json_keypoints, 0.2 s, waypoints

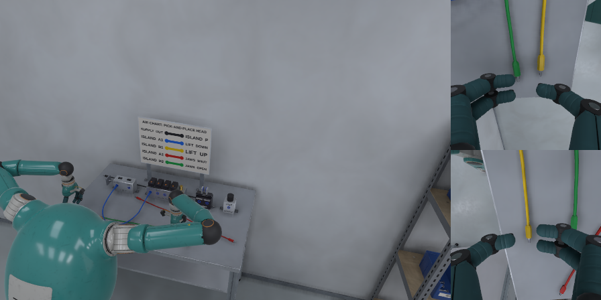R 337 -328 75, 2 -1 -100, 100 3 2, 26, tips 0 -22 129, 12 21 130, -12 21 131. L 341 261 72, -1 0 -100, -100 3 1, 26, tips 0 22 130, 12 -21 131, -12 -21 131. Base. Camera -706 -775 1258, 83 19 -52, 27 -96 8
{"right": {"points": [335.5, -327.5, 195.5, 314.2, -328.9, 75.1, 360.4, -327.6, 75.8], "thumb": [0.0, -22.1, 129.3], "index": [11.5, 21.1, 130.4], "middle": [-11.5, 21.3, 130.5]}, "left": {"points": [342.4, 261.0, 192.4, 318.6, 262.0, 72.6, 364.3, 260.7, 72.3], "thumb": [0.0, 21.8, 129.6], "index": [11.5, -21.4, 130.6], "middle": [-11.5, -20.7, 130.7]}, "base": [0.0, 0.0, 0.000]}

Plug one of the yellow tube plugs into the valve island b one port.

{"right": {"points": [333.2, -336.2, 193.5, 308.5, -336.2, 73.8, 354.9, -336.9, 73.2], "index": [11.5, 21.2, 130.3], "middle": [-11.5, 21.4, 130.4]}, "left": {"points": [342.7, 260.9, 191.9, 318.6, 262.0, 72.1, 364.8, 260.5, 71.7], "index": [11.5, -21.5, 130.5], "middle": [-11.5, -21.2, 131.0]}, "base": [-0.1, 0.0, 0.000]}
